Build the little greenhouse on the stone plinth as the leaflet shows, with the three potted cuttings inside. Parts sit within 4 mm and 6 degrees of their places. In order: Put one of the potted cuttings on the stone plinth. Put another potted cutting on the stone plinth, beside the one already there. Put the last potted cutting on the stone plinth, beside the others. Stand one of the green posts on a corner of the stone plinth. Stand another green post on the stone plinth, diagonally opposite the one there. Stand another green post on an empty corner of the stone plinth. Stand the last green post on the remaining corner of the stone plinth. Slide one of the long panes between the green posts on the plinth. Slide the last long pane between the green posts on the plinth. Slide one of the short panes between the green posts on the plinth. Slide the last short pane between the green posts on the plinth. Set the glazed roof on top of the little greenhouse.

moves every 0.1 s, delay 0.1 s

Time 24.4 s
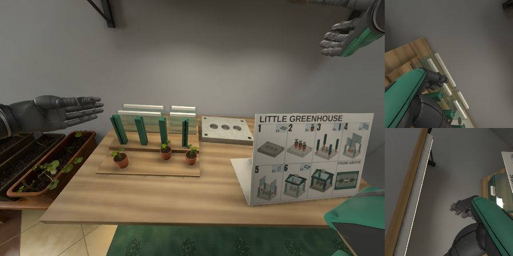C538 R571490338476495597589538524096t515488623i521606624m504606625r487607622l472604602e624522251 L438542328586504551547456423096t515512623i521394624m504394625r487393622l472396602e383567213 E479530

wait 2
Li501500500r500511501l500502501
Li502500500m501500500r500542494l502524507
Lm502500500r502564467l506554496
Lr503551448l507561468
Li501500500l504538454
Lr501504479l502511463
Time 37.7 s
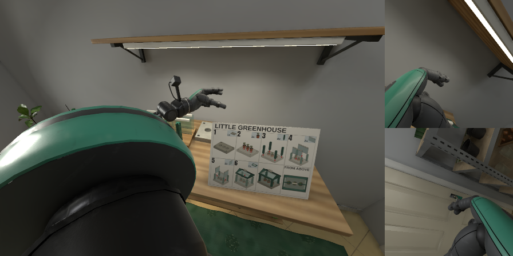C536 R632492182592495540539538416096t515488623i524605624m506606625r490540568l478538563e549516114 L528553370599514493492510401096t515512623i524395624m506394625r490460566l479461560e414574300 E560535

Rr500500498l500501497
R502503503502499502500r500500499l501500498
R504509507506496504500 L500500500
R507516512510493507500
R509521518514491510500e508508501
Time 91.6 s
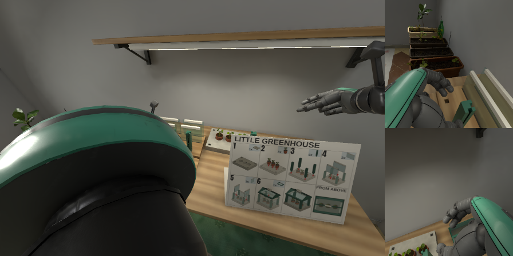C536 R596553348454567558578500562035t515522624i524572625m506572625r490540566l479539559e589533220 L446599384520572567596500472050t515486624i524421625m506421625r490460566l479461560e425591272 E560535

hold
hold
L503505506t500495500i500505500m500505500
L505511513i500502500m500502500l500500499
L506514518t500498500i500502500
L506514518t500499500i500501500m500501500
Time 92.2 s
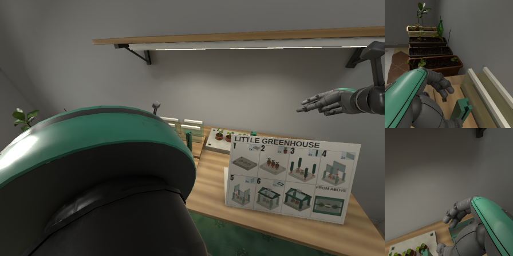C536 R596553348454567558578500562035t515522624i524572625m506572625r490540566l479539559e589533220 L448603388520572567596500472043t515482624i524423625m506423625r490460566l479461559e426593276 E560535

L505513515t500494499i500504499m500504499r500500499
L504510512t500499500i500501500m500501500r500500501
L502506507t500494500i500503500m500503500r500500499
Lt500502501i500500501m500500501r500500501l500500501e498498502
Lt500502500
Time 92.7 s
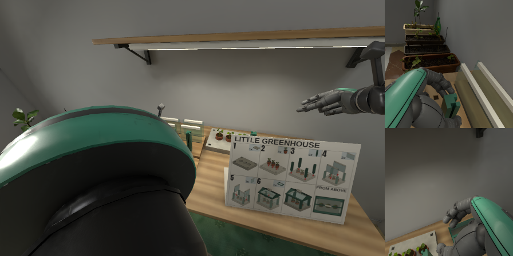C536 R596553348454567558578500562035t515522624i524572625m506572625r490540566l479539559e589533220 L449608394520572567596500472036t515478624i524427625m506426625r490460565l479461559e428594280 E560535

Li500499500
hold
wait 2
L500500499
hold
hold
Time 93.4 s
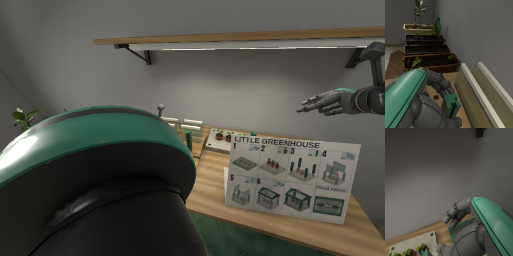C536 R596553348454567558578500562035t515522624i524572625m506572625r490540566l479539559e589533220 L449608393520572567596500472040t515481624i524426625m506426626r490460566l479461560e428594280 E560535

hold
Lt500494500i500506500m500506500
Lt500489500i500511500m500512500
Lt500488500i500512500m500513500
Lt500490500i500506500m500506500
Lt500502500i500506500m500501499
Lt500496498i499503499m500504498r500500499l500500499
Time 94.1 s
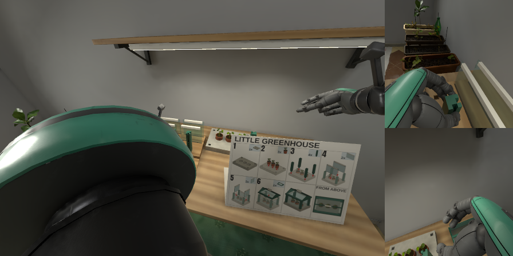C536 R596553348454567558578500562035t515522624i524572625m506572625r490540566l479539559e589533220 L449608393520572567596500472021t515472625i524436626m507436626r490460566l479461560e427594280 E560535

Lt501490497i499505498m500507497r500500497l501500497
Lt501484496i499505498m499507498
L500495500r500500497l501499497
L500486500t501485496i499506498m499507497r500500497l501499497
L500477500i499507498m500508497r500500497
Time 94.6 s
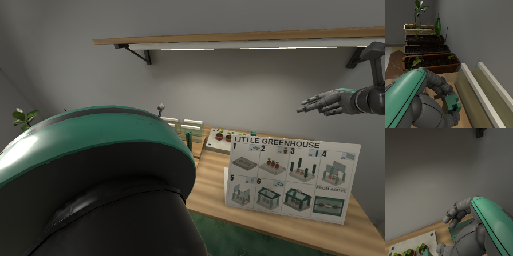C536 R596553348454567558578500562035t515522624i524572625m506572625r490540566l479539559e589533220 L449606393520572567596500472019t515472624i524437625m506437626r490460563l479461556e427594281 E560535

L501470500500501500500r500500497l500500498e495496510
L501462500500502500500r500500497l500500498e493494515
L502452501500503500500e494492521
L506447503500505500500r500499497l500499498e496491527
L511446505500507500500e497489532
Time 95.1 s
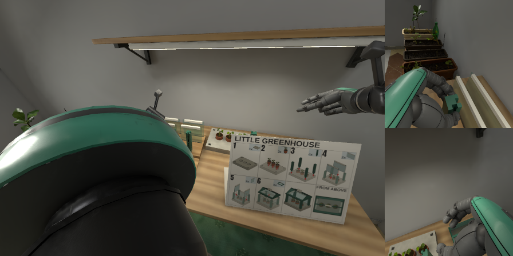C536 R596553348454567558578500562035t515522624i524572625m506572625r490540566l479539559e589533220 L450586394522572566595499469019t515472624i524438625m506437625r491460559l479460553e425590290 E560535

L520454509500510500500e499489534
L530464514500514500500e502488534
L539477518500517501500r499499499l500499499e503489530
L543489519500519501500e504490525
L545497520500519500500e505492522
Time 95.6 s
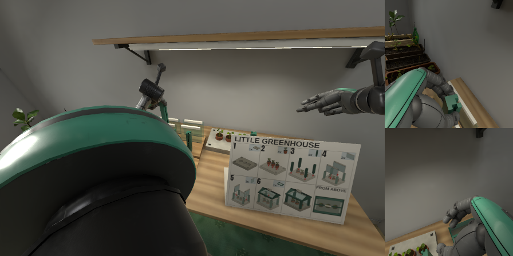C536 R596553348454567558578500562035t515522624i524572625m506572625r490540566l479539559e589533220 L466568400537572558585500447019t515472624i524438625m506437625r490459557l478459551e426584307 E560535

L545499520501519499500r500498499e505492521
L545500520501519500500e506490521
L545500520500519500500e507489522
L545499521500519500500e508486523
L545500521500519500500e508485524
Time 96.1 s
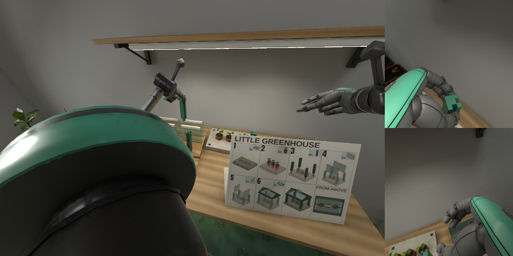C536 R596553348454567558578500562035t515522624i524572625m506572625r490540566l479539559e589533220 L490568410554573542562500421019t515472624i524438625m506437625r490457556l478458551e430578319 E560535

L546500520501519500500e509483524
L546500520501519500500e510481524
L545500521500519499500e511477525
L544502520500519499500e512474525
L540507518500519500500
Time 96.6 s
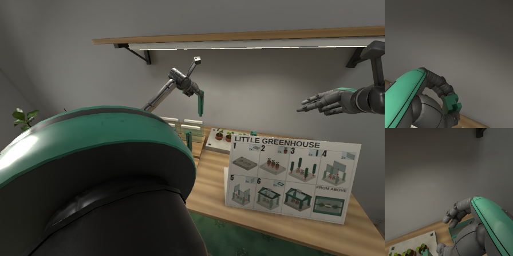C536 R596553348454567558578500562035t515522624i524572625m506572625r490540566l479539559e589533220 L515567419565573521531500405019t515472624i524437625m506437625r490457556l478458551e436566332 E560535

L534512516500519500500
L527519514500519500500
L520526511500519499500
L514532508500518499500
L509537506500518500500
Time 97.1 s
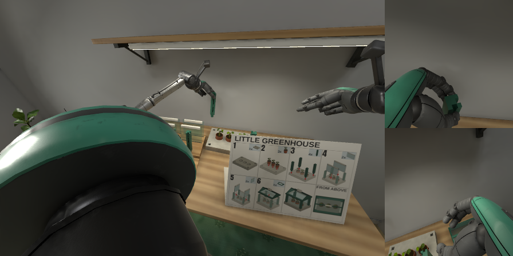C536 R596553348454567558578500562035t515522624i524572625m506572625r490540566l479539559e589533220 L531576426568573497497499400019t515472624i524437625m506437625r490457556l478458551e441556340 E560535

L506540506501518500500
L505541506501517499500
L506539503500514499500
L506532500500509500500
L503521499
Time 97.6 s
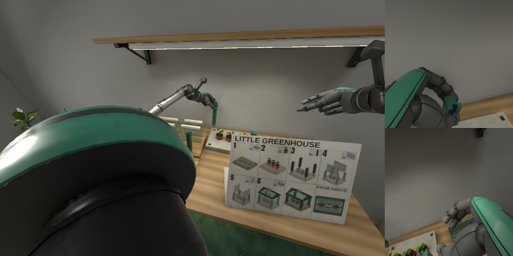C536 R596553348454567558578500562035t515522624i524572625m506572625r490540566l479539559e589533220 L534596427565572478468499405019t515472624i524438625m506437625r490457556l478458551e454564341 E560535

hold
hold
hold
L500500500
L500501501
